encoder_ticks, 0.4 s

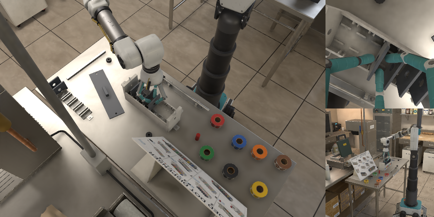R joints 60 48 -79 109 -113 82 -19, 418 -139 102, 2 4 -100, -19 -98 -4, 21, tips 0 -17 199, 14 9 199, -15 8 200. Torso joints 536. Base. Camera 871 145 998, -43 -23 -88, -49 87 1
2725,2600,1145,3289,761,2985,1832,21,0,-17,199,14,9,199,-15,8,200,536,0,0,2048

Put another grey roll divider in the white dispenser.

2748,2625,1162,3306,793,3007,1816,21,0,-17,199,15,9,199,-15,8,200,536,0,0,2048
